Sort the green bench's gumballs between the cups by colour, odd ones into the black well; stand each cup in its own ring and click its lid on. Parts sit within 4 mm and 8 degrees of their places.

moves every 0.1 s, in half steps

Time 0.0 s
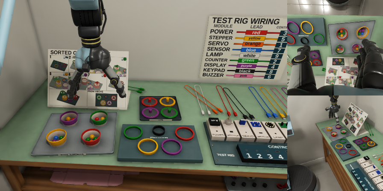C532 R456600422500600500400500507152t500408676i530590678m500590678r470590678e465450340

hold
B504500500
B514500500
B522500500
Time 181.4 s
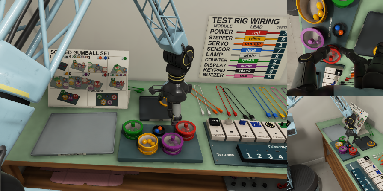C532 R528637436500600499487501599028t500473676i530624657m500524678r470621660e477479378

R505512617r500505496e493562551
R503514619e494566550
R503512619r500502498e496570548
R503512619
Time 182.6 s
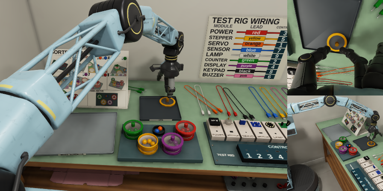C532 R530645498500600499487501599027t500473676i530624657m500524678r470625657e481532403

R500516514
R500508503
R500504500503500500500
hold
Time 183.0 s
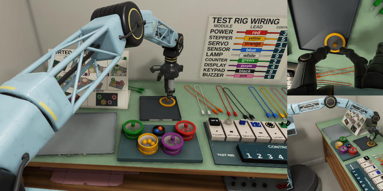C532 R530647499500600500487500599027t500473676i530624657m500524678r470625657e481536403

hold
R500498500
hold
R500508500
R500522500
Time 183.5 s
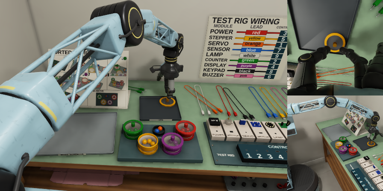C532 R530647499500600500487500599027t500473676i530624657m500524678r470625657e481535403

R500534500t500504500m500498501
R500536500t500505500m500496501
R500530497t500505500m500496500
R501518499t500505500m500494500
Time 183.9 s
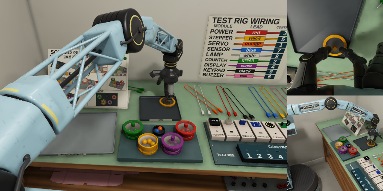C532 R530654499500600500487500599022t500477676i530624657m500522678r470625657e482540404

R500506500t500505500m500494500
R500502500t500505500m500495500
Rt500505500m500494500
Rt500503498i500499501m500493497r500498501
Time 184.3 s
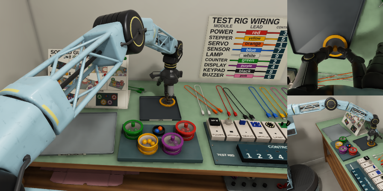C532 R530655499500600500487500599012t500481676i530624657m500517679r470625657e482541404

Rt500507496i500494505m500487494r500494505
R497494494500502500500t500511495i500493506m500482491r500493506
R495478485i500492506m500483493r500492506
R491466466500502500500i500492506r500492506
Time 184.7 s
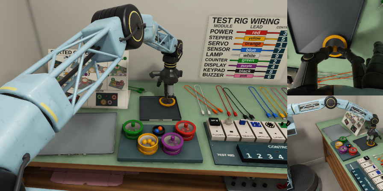C532 R530653497500600500488500599010t500482675i530616663m500515678r470616664e481537403

R483466445500504500500i500492506r500492506e470404488
R477472429500508500500i500492505r500492505
R472472413500508500500i500492505r500492505
R470472400497508500500i500492505r500492505
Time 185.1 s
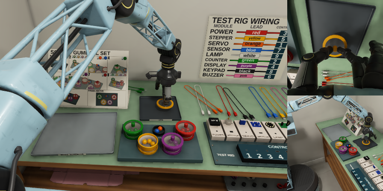C532 R525647481500600501493499600010t500482675i530607670m500515678r470607670e475516400

R467470392497508500500i500492505r500492505
R466470391497510500500i500492504r500492504
R466470391499510501500i500493503r500494503
R466472391499510501500i500495502r500495502e472416457
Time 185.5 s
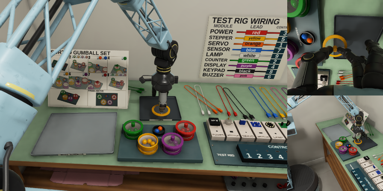C532 R519642461500600501499499600010t500482675i530598675m500515678r470598675e470494391

R466472391497510500500e470422456
R464472389497510500500e476426453
R467472389497510500500e480430448
R467472389496510502500e482434447
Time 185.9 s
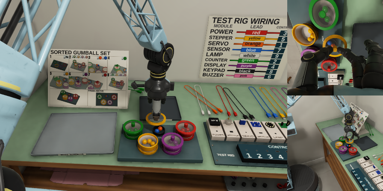C532 R511635435501600501507499600010t500482675i530596675m500515678r470596676e465477380

R466472396496508502500i500498501r500499501e483440448
R469474405499508501500e483444451
R475478419499508501500
R478484433
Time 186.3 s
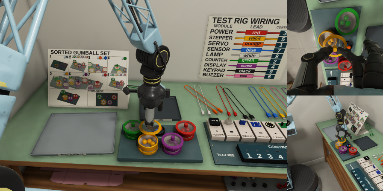C532 R505631418500600501512499599010t500482675i530595676m500515678r470595676e462466369

R485490452497504500500
R492492471
R497496486
R498498496
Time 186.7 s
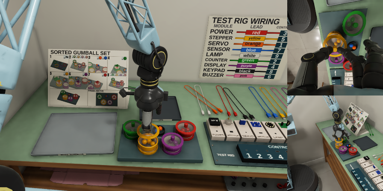C532 R503629411500600500514500599010t500482675i530594676m500515678r470595677e461462365

hold
hold
hold
R503520500
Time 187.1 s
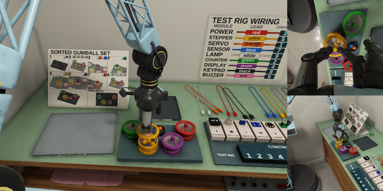C532 R503629411500600500514500599010t500482675i530594676m500515678r470595677e461462366

R501542499
R501552499
R500544500
R500532500
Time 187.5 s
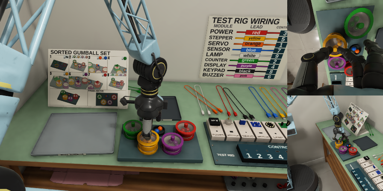C532 R503638411500600500514500599010t500482675i530594676m500515678r470595677e464467371

R500522500
R500518500
R499518499
R500518500
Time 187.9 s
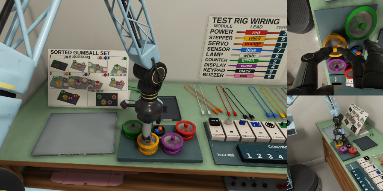C532 R503642411500600500514500599010t500482675i530594676m500515677r470595677e466470373

R500522500
R499520499
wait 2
R500510500t500505498m500491497
R500502500t500499500m500499500
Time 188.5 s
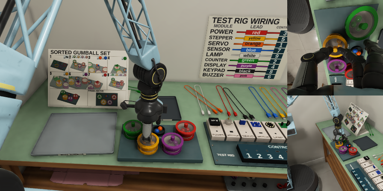C532 R503642411500600500513500599010t500482674i530594676m500516677r470595677e467470373

R499500499m500501500
hold
Rt500499500
Rm500501500
Rt500495500i500502499m500505500r500502499
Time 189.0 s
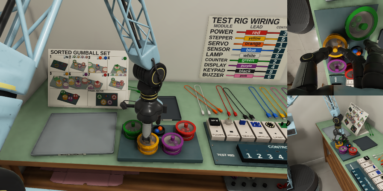C532 R503642411500600500513500599014t500480675i530594676m500518677r470595677e467470373

R500498500t500496500i500510495m500504500r500510495
R500482497t500492501i500514493m500507500r500514492
R501460493t500490501i500519489m500508500r500517490
R501430479t500489501i500518488m500510501r500516489
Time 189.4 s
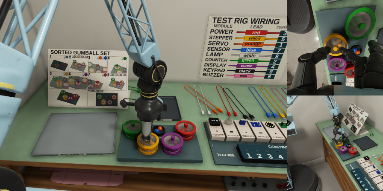C532 R503638410500600500514500599028t500473675i530608669m500525677r470608669e465467370

R500410465t500488501i500514490m500511501r500514489
R499412460t500488500i500509493m500511500r500510492
R500426465t500490500i500505496m500510500r500507495
R501452476t500494500i500502498m500506500
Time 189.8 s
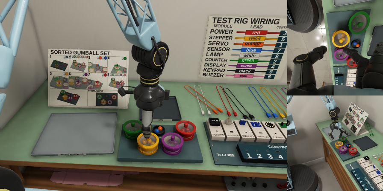C532 R503621403501600501514499599054t500460676i530623658m500537678r470623658e460455356

R501470484r500501499e482482478
R500486492i500502498
Rr500502498
Rr500504496
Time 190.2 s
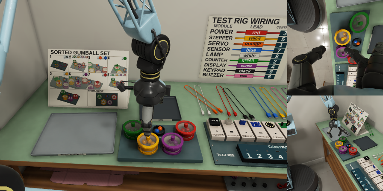C532 R503617401500600500514500599059t500458676i530622659m500540678r470622660e458452353

Rr500504496
hold
Rr500504496
hold
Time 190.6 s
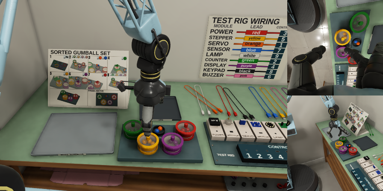C532 R503617401500600500514500599059t500458676i530623659m500540678r470622660e458453353

hold
hold
hold
hold
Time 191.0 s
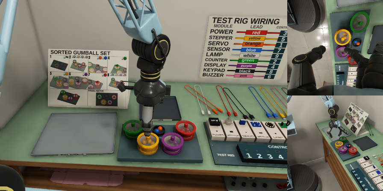C532 R503617401500600500514500599059t500458676i530623659m500540678r470622660e458453353

done
